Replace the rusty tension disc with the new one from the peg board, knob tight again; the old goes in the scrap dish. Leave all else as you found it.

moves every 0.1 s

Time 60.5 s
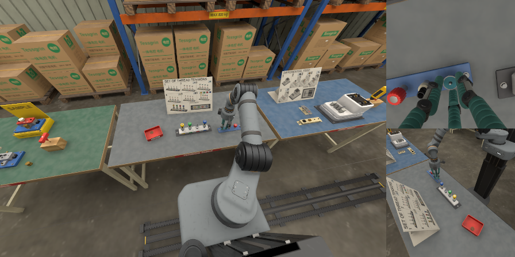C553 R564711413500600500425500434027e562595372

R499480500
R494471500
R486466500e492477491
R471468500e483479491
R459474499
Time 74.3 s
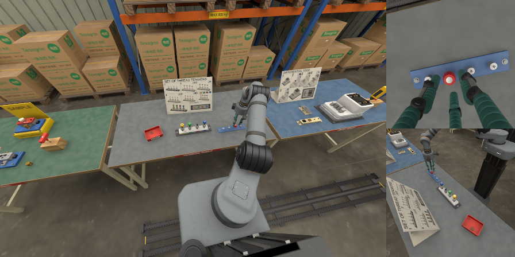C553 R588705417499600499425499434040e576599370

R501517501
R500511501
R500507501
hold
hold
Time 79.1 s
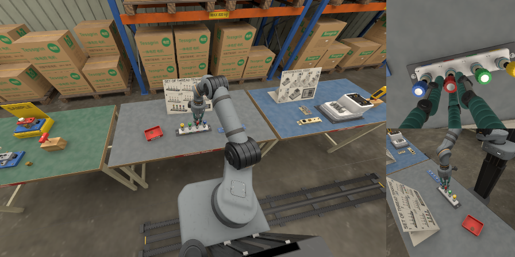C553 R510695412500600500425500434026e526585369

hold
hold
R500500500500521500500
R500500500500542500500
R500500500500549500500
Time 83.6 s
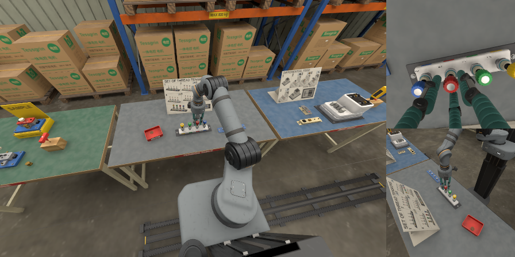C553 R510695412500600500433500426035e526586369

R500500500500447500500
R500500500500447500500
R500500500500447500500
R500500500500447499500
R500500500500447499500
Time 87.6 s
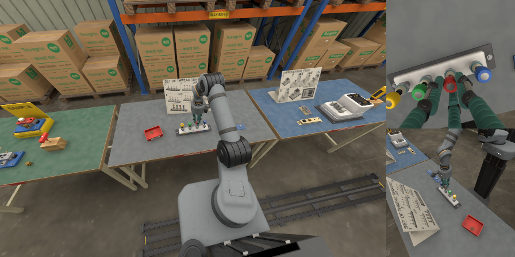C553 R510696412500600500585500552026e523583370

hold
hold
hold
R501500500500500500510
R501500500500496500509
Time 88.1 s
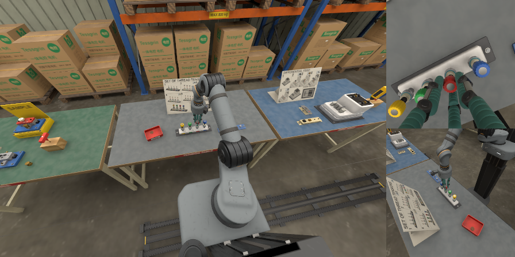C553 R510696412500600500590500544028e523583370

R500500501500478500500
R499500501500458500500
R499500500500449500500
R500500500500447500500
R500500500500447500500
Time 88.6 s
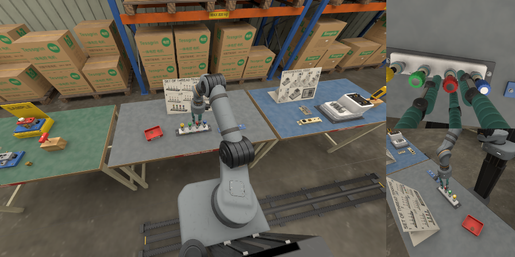C553 R510696412500600500538500592036e524584370

R500500500500447500500
R499500500500447500500
R500500500500447500500
R500500500500447500500
R500500500500447500500
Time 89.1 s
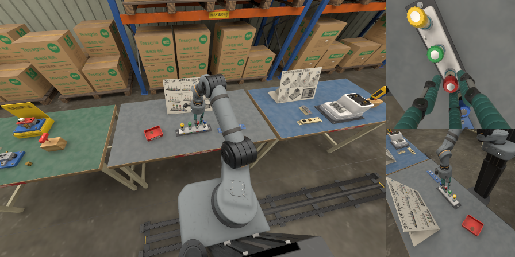C553 R510696412501600500443500582035e524584369

R500500500500447500500
R500500500499447500500
R500500500499448500500
R500500500500447500500
R500500500500447500500
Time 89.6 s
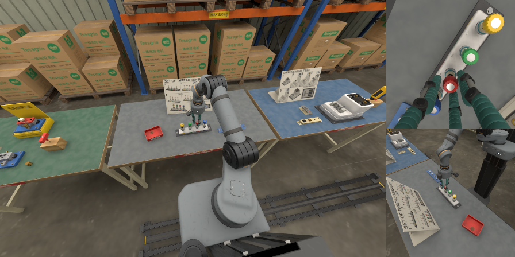C553 R510696412501600500400501506035e525585369

R501500500499448500500
R500500500499448500500
R500500500500447500500e504503498
R500500500500447500500
R501500500499447500500
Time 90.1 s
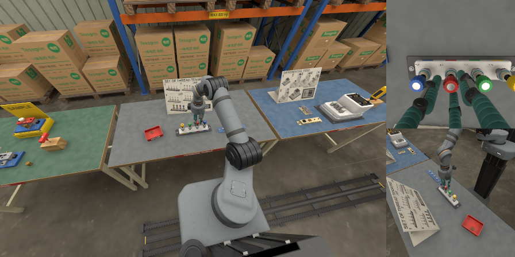C553 R510696412501600500449501414035e526586368

R499500500499447500500
R499501500500447500500
R500500500500447500500
R501499500500448500500
R500500500500447500500
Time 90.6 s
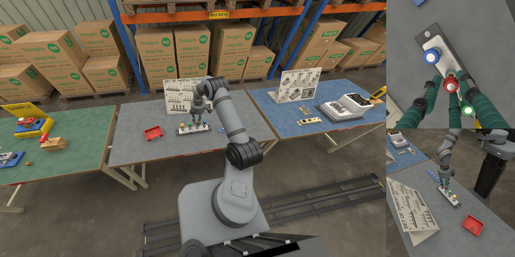C553 R510696412500600500545500411035e526587368

R500501500500446500500
R500500500500447500500
R500500500500451500486
R500500500500470500500
R500500500500494499500
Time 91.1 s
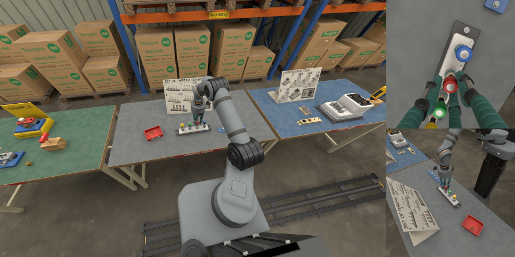C553 R510696412500600500597500476029e527587368

R500500500500521499500
R501500500500542500500
R501500500500551500500e501501500
R501500500500553500493
R501500500500553500504
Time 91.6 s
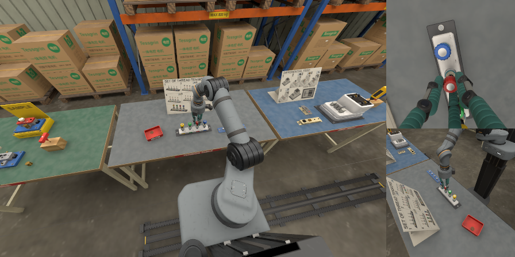C553 R510696412500600500558500419027e527587368

R501500500500553500500
R501500500500553500500
R501500500500553500500
R501500500500553500500
R501500500500553500500e501501500
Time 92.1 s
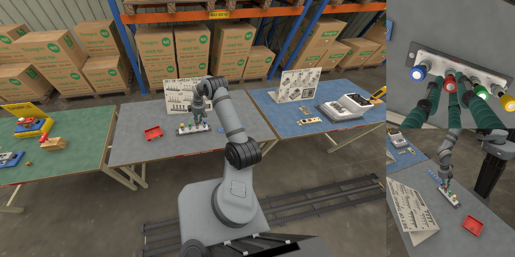C553 R510696412500600500463500407027e526586369

R501500500500553500500
R501500500500553500500
R501500500500552500500
R501500500500553500500
R501500500500553500500
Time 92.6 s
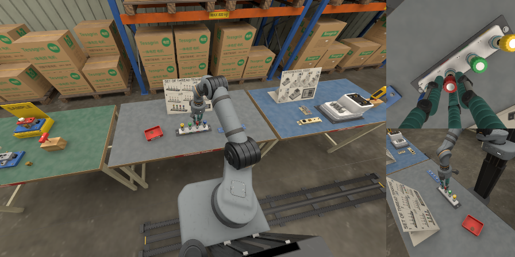C553 R510696412500600500402500481027e526586369

R500500500500553500500
R500500500500554500500
R500500500500553500500
R500500500500553500500
R500500500500553500500
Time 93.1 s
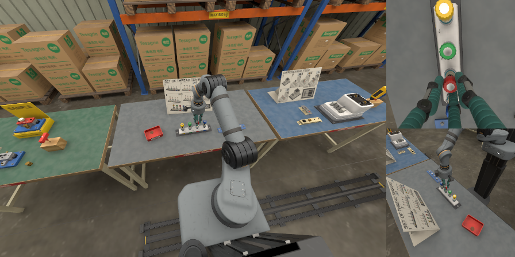C553 R510696412500600500431500572027e524585369

R500500500500553500500e500500500
R500500500500553500500
R500500500500553500500
R500500500500553500500
R500500500500553500500
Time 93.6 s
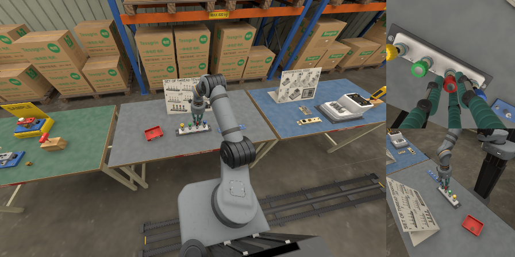C553 R510696412500600500524500597027e524584370

R500500500500553500500
R500500500500553500500
R500500500500550500500
R500500500500531500500
hold
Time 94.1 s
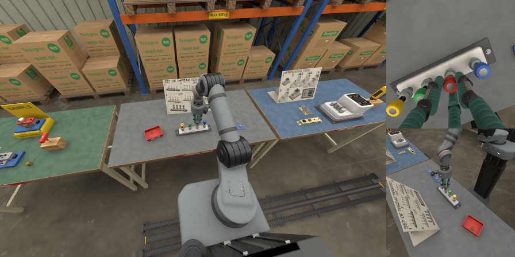C553 R510696412500600500589500545027e522583370

hold
hold
R501500500500500500510
R501500500500496500508
R500500500500478500500
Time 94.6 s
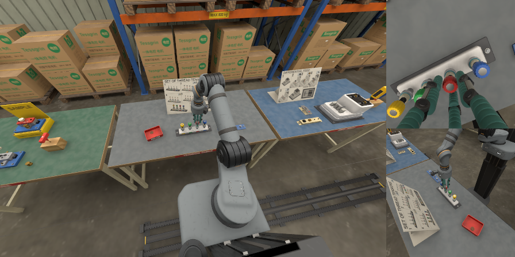C553 R510696412500600500589500546034e523583370

R499500500500458500500
R500500500500449500500
R500500500500447500500e505504498
R500500501500447500500
R500499500500447500500
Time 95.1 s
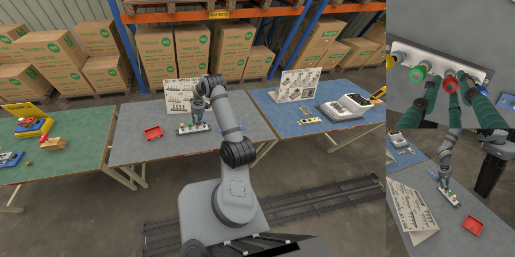C553 R510696412501600500519500598035e524584370

R500500500500448500500
R499500500500447500500
R500500500500447500500
R501500500499447500500
R501500500499447500500
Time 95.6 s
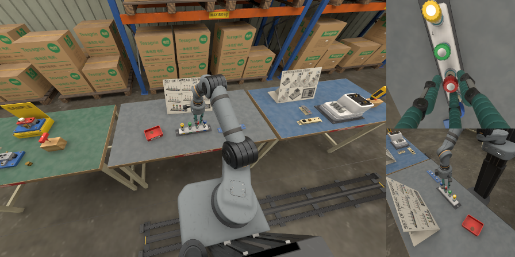C553 R510696412501600500428500569035e524585369

R500500500500447501500
R500500500500447500500
R500500500500447500500
R499501500499448500500
R500501500499447500500
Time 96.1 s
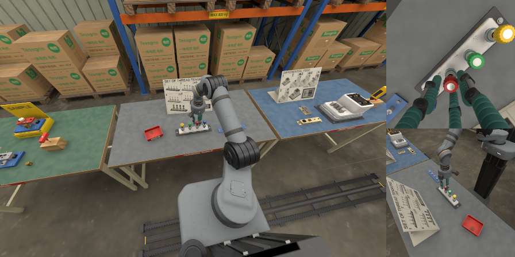C553 R510696412500600500401500486035e525585369

R500500500500447500500
R501499500500448500500
R500499500500448500500
R499500500500447500500
R500501500500447500500
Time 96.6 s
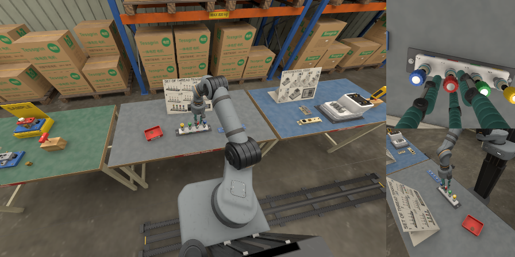C553 R509696412500600500467500405035e526586368

R501500500500447500500
R500500500500447500500e503504499
R499500500500447499500
R500500500500448499500
R500500500499448500500
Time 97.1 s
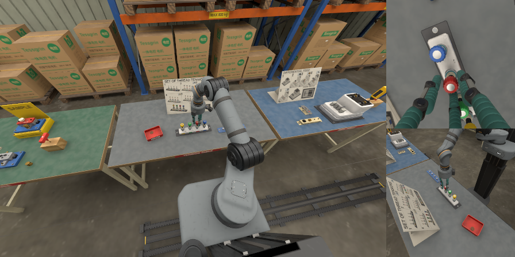C553 R510696412500600500562500421035e527587368

R500500500499447500500
R500500500500450500486
R500500500500469500500
R500500500500493500500
R500500500500521500500
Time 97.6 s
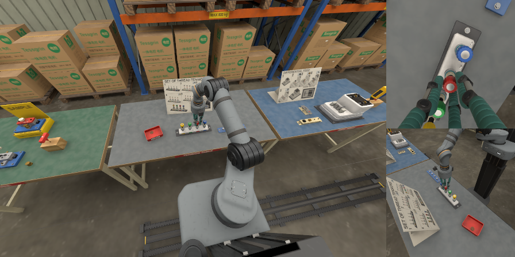C553 R510696412500600500597500476027e527587368

R500500501501542500500
R500500501501551500500
R500500501500554500500
R501500501500554500500e502501499
R501500501500553500500
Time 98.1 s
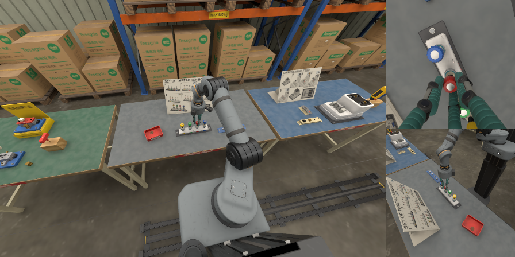C553 R510696412500600500540500409026e527587368

R501500500501553500500
R501500500501553500500
R501500500500553500500
R501500500500552500500
R501500500500553500500
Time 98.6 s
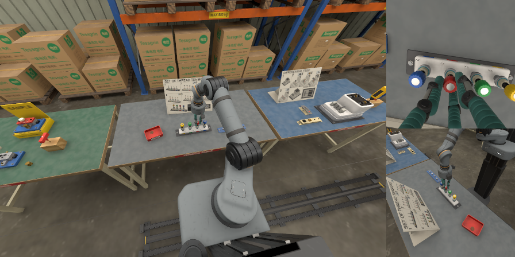C553 R510696412500600500445500416026e526586368

R501500500500553500500
R501500500500553500500
R501500500500554500500
R501500500500553500500
R501500500500553500500
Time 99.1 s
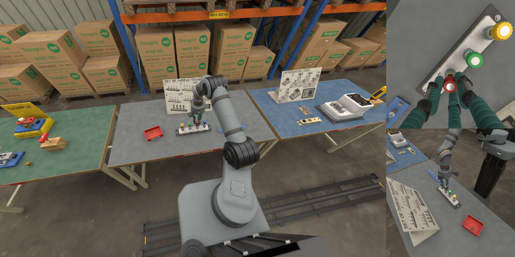C553 R510696412500600500400500491026e525585369

R501500500500553500500e501501500
R501500500500553500500
R501500500500553500500
R500500500500553500500
R500500500500553500500
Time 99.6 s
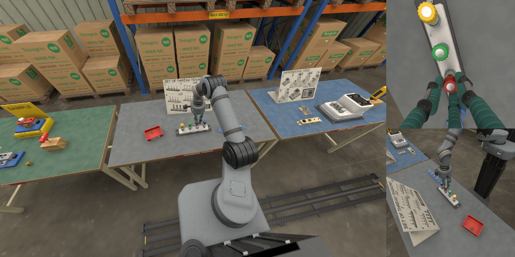C553 R510696412500600500439500579026e525585369

R500500500500552500500
R500500500501553500500
R500500500501553500500
R500500500500553500500
R500500500500553500500
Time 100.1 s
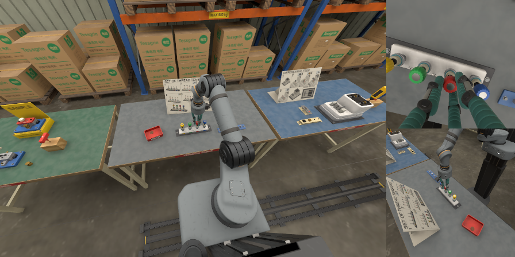C553 R510696412500600500533500594026e523584370

R500500500500553500500
R500500500500549500500
R500500500500531500500
hold
hold
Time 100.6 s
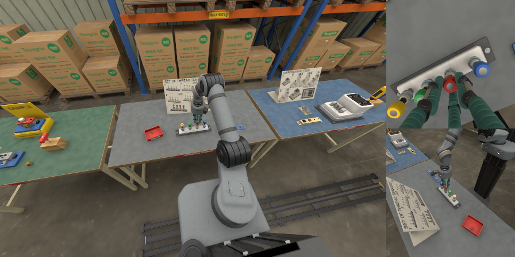C553 R510696412500600500590500544026e522583370

R500500500500500500500
hold
R500500500500500500510
R500500500500500500509
R500500500500496500500
R500500500500478500500
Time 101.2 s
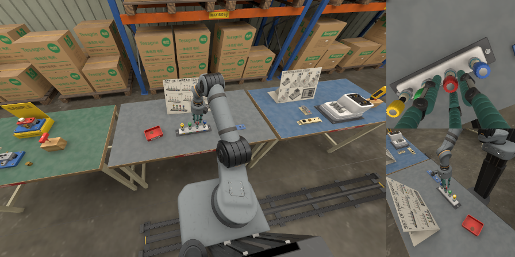C553 R510696412500600500587500550035e522583370

R500500500500458500500e505503498
R500500500500449500500
R501500501500448500500
R500500500500447501500
R499500500500447500500
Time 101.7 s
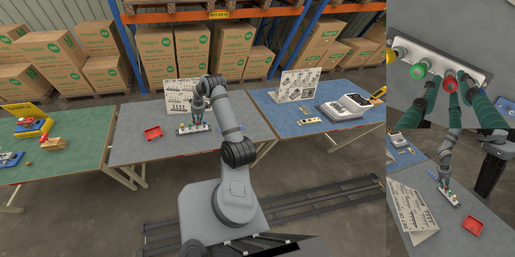C553 R510696412500600500509500600035e524584370

R500500500500447500500
R500500500499447500500
R501500500499447500500
R500500500500447500500
R500501500500447500500
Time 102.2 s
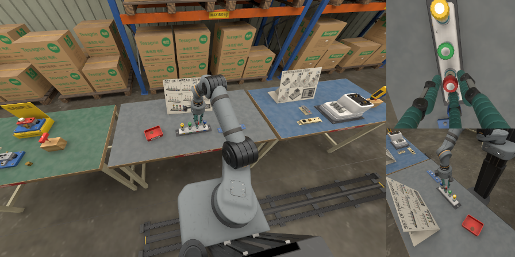C553 R510696412501600500421500561035e525585369

R500500500500447500500
R500500500500447500500
R500500500499447500500
R500500500499448500500
R500500500500447500500
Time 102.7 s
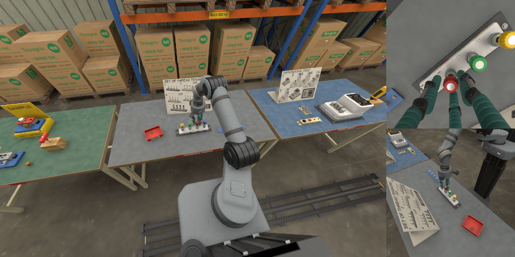C553 R510696412500600500403500476035e525586369

R500500500500447500500
R500500500500448500500e503504499
R500500500499448500500
R500500500499447500500
R500500501500447500500
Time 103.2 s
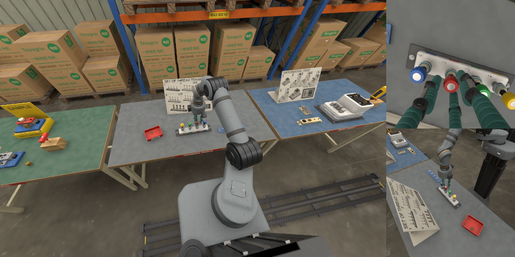C553 R510696412500600500477500403036e526587368

R500500500500447500500
R500500499500447500500
R500500500500447500500
R500500500500447500500
R500500500500447500500
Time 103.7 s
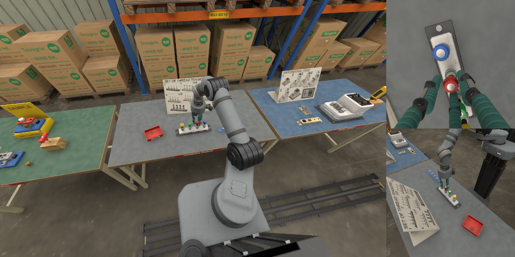C553 R510696412500600500569500428035e527587368

R500500500500447499500
R500500500500450499483
R500500500500469500500
R500500500500493500500
R500500500500521500500
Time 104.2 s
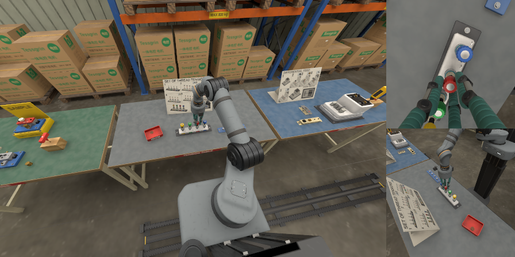C553 R510696412500600500596500472027e527587368

R500500500500543500500e501503500
R500500500500552500500
R500500500500553500500
R500500501500553500490
R500500501501553500500
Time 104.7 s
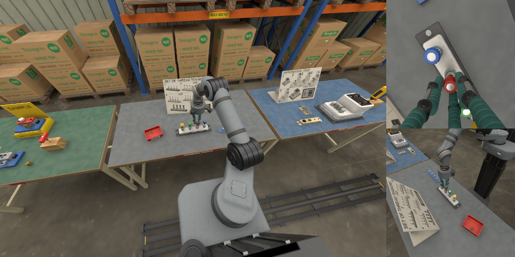C553 R510696412500600500531499405026e527587368

R500500501501554500500
R501500501501554500500
R501500501501553500500
R501500501501553500500
R501500500501553500500
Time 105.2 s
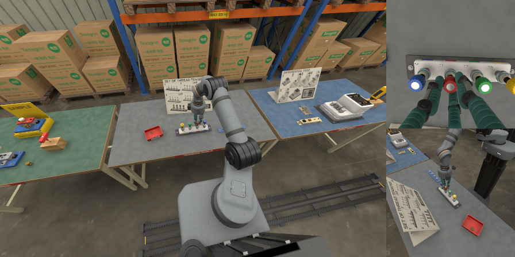C553 R510696412500600500436500423026e526586369

R501500500501553500500
R501500500500553500500
R501500500500553500500e501501500
R501500500500553500500
R501500500500553500500
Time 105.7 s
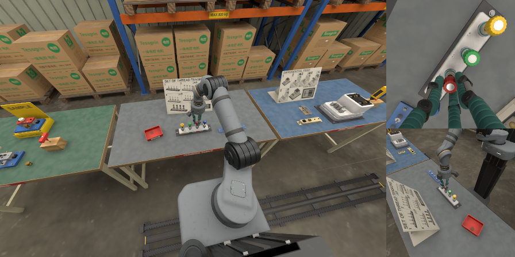C553 R509696412500600500401500512026e526586369

R501500500500553499500
R501500500500554499500
R501500500500554500500
R501500500500553500500
R501500500500553499500
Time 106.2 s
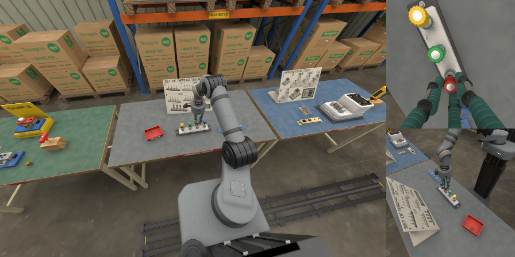C553 R510696412500600500457500590026e525585369

R501500500500553500500
R501500500500553500500
R500500500500552500500
R500500500500544500500e500501500
R500500500500536500500
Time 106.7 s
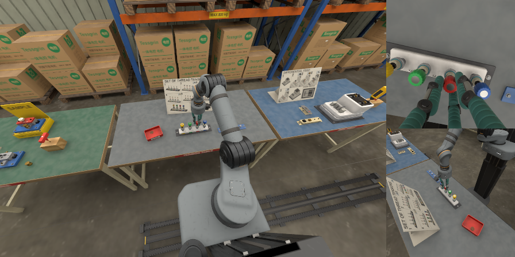C553 R510696412500600500545500589026e524584370

R500500500500529500500
R500500500500524500500
R500500500500520500500
R500500500500515500500
R500500500500508500500
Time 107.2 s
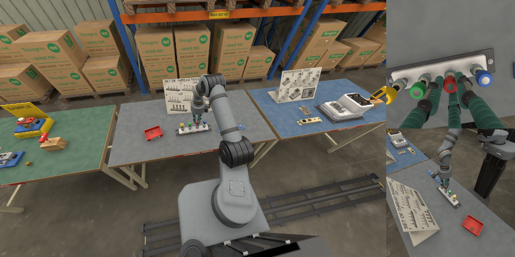C553 R510696412500600500575500566026e523584370

hold
hold
R500500500500500500513
hold
hold
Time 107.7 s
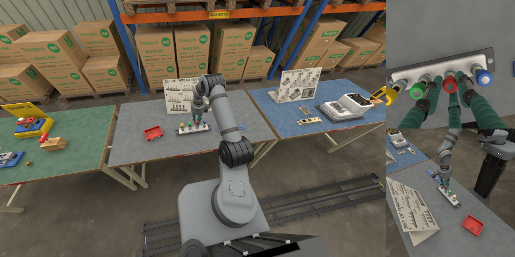C553 R510696412500600500575500566030e523584370

hold
hold
hold
R500499500
R500491500
R500483500500500500540
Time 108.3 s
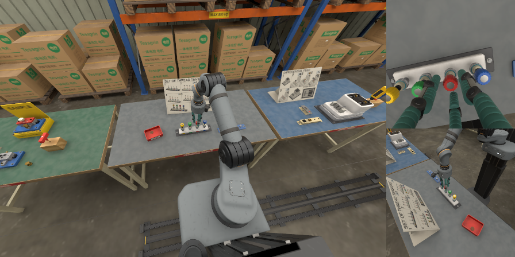C553 R510694412500600500575500566039e523583369

R500481500502500502540
R500482500504500505540
R500482500506500509540
R499482500509500512538
R500482499511500514500
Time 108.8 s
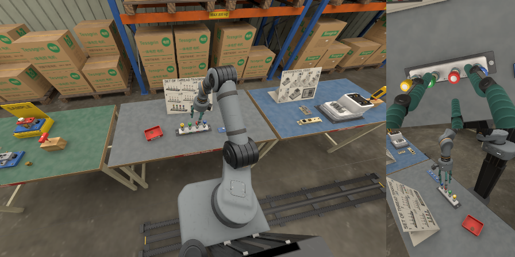C553 R509684412485598512575503566074e530572363

R501482499511500515500
R504483498511500515500
R507485496511500515500
R509486494511500515500
R509486493512500516500
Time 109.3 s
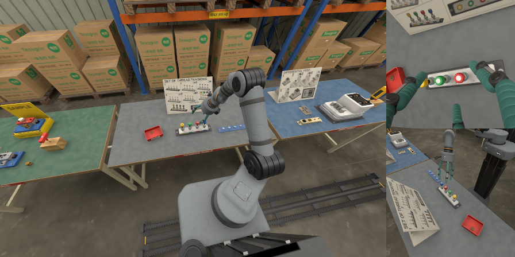C553 R512675410461586532574508567090e550567350

R507485493512499516500
R505484494511499515500
R504484496508499511500e521509478
R503486498505499508500e514502488
R501492500
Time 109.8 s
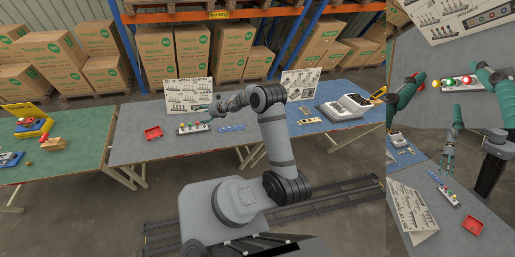C553 R515668408446572544572512569090e564573336

R500499500501500502500
hold
hold
hold
R500500500
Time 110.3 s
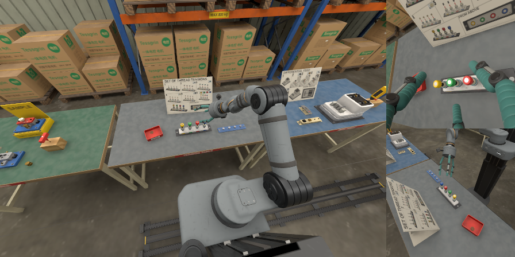C553 R515668408445571544572512569090e565573335

hold
hold
hold
hold
hold
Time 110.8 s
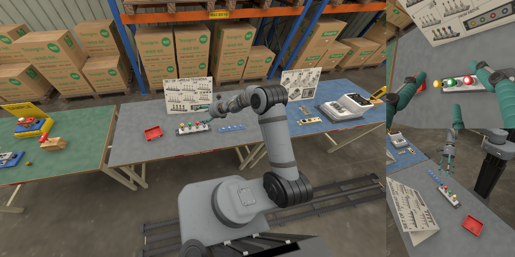C553 R515668408445571544572512569090e565573335

done
